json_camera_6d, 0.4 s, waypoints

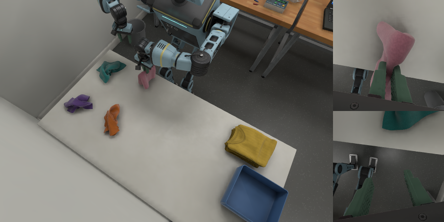R -266 -460 1237, 0 42 91, -98 -19 8, 50. L -125 -249 1175, -1 41 91, -83 -51 22, 10. Base. Camera 1898, 1 -41 -91
{"right": {"position": [-0.266, -0.460, 1.237], "rotation": [-0.204, 0.889, -0.411, -0.979, -0.187, 0.082], "gripper": 0.050}, "left": {"position": [-0.125, -0.249, 1.175], "rotation": [-0.554, 0.758, -0.345, -0.832, -0.508, 0.221], "gripper": 0.010}, "base": [0.000, 0.000, 0.000]}

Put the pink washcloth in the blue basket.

{"right": {"position": [-0.266, -0.460, 1.237], "rotation": [-0.204, 0.889, -0.411, -0.979, -0.187, 0.083], "gripper": 0.050}, "left": {"position": [-0.119, -0.251, 1.135], "rotation": [-0.554, 0.759, -0.341, -0.832, -0.508, 0.222], "gripper": 0.001}, "base": [0.000, 0.000, 0.000]}
